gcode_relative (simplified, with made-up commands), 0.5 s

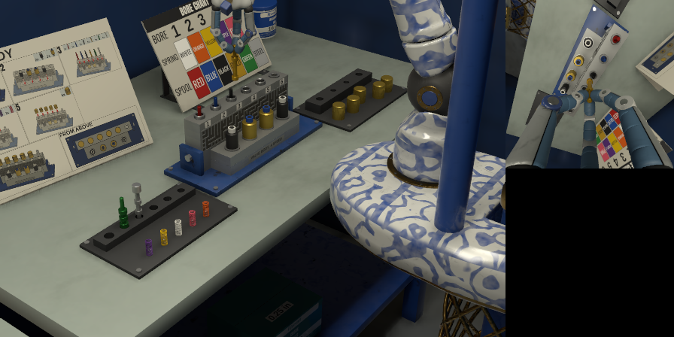R 512 36 259, 0 0 -100, 100 1 0, 4, tips 0 -10 146, 9 5 147, -8 4 146. Base. Camera -531 1280 938, 54 -67 -52, -78 -62 -1

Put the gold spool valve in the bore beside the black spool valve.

G91 G1 X6.9 Y-45.8 Z-24.6 A0.0 B0.0 C0.0 S0.0
M100 (middle) -0.7 -1.1 0.2
